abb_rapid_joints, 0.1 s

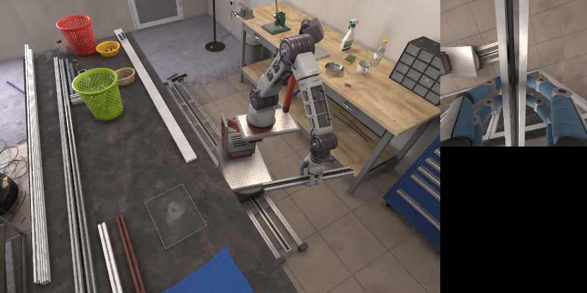R joints -7 22 112 0 46 7, 699 63 1107, 0 0 -100, 100 0 0, 33, tips 18 -24 146, 18 25 146, -18 25 146, -18 -24 146. Torso joints 531. Base. Camera 1277 -466 2121, -64 13 -76, 21 98 -1
MoveAbsJ [-7.2,21.9,112.0,0.0,46.1,7.0], vmax, fine, tool0;
g_MoveTo 33.5;
Set_thumb [18.4,-24.1,146.1];
Set_index [18.4,25.4,146.0];
Set_middle [-18.4,25.2,146.3];
Set_ring [-18.4,-24.3,146.3];
Set_torso [531.2];
Set_base [0.0,0.0,0.0];

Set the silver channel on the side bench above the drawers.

MoveAbsJ [-7.2,21.8,112.0,0.2,46.0,6.8], vmax, fine, tool0;
g_MoveTo 18.9;
Set_thumb [18.4,-0.2,136.1];
Set_index [18.4,-8.9,130.4];
Set_middle [-18.4,-10.0,129.9];
Set_ring [-18.4,10.8,129.8];
Set_base [0.0,0.0,7.5];
